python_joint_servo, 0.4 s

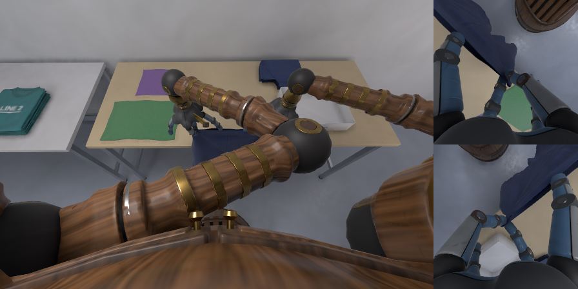R joints 67 77 -105 124 73 -82 59, 535 -274 1015, -1 7 -100, 100 0 -1, 0, tips 0 -11 173, 122 0 175, 1 9 172, -116 0 177. L joints -73 84 107 122 -71 -84 -52, 537 81 1024, 0 -12 -99, -100 0 0, 0, tips 0 11 183, 116 0 177, 0 -8 183, -116 0 177. Torso joints 479. Base. Camera 100 -7 1704, 47 -1 -88, -3 -100 0
right.servo_j([1.163, 1.347, -1.827, 2.156, 1.277, -1.432, 1.032])
right.gripper.move(0.000)
right.move_thumb(0.000, -0.011, 0.173)
right.move_index(0.122, 0.000, 0.175)
right.move_middle(0.001, 0.009, 0.172)
right.move_ring(-0.116, 0.000, 0.177)
left.servo_j([-1.268, 1.465, 1.873, 2.122, -1.240, -1.470, -0.907])
left.gripper.move(0.000)
left.move_thumb(0.000, 0.011, 0.183)
left.move_index(0.116, 0.000, 0.177)
left.move_middle(0.000, -0.008, 0.183)
left.move_ring(-0.116, 0.000, 0.177)
torso.move(0.479)
base.move(0.000, 0.000, 0.000)

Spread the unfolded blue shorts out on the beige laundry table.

right.servo_j([1.079, 1.291, -1.875, 1.990, 1.201, -1.392, 0.982])
right.move_thumb(0.000, 0.007, 0.161)
right.move_index(0.122, 0.000, 0.174)
right.move_middle(0.000, -0.017, 0.152)
left.servo_j([-1.208, 1.386, 1.911, 1.948, -1.208, -1.389, -0.820])
left.move_thumb(0.000, -0.028, 0.155)
left.move_middle(0.000, 0.044, 0.142)
torso.move(0.481)
